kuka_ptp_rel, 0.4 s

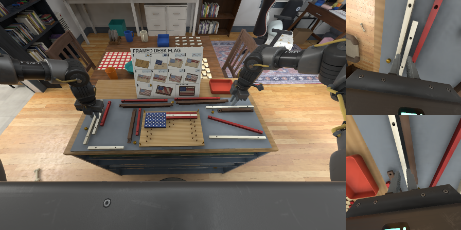R joints 96 33 -125 75 -60 13 43, 599 -356 69, 0 0 -100, -100 -1 0, 17. L joints 99 43 -129 98 -69 -6 -33, 499 432 66, -1 26 -97, 5 -97 -26, 17. Torso joints 795. Base. Head 0 56. Camera 121 0 639, 56 0 -83, 0 -100 0

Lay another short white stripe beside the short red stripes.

R: PTP_REL {A1 0.25, A2 0.10, A3 0.03, A4 0.21, A5 -0.17, A6 0.06, A7 0.04}
L: PTP_REL {A1 -3.38, A2 -0.23, A3 1.02, A4 -1.84, A5 1.13, A6 -1.78, A7 -0.82}
SET_torso({t1 -2.1})
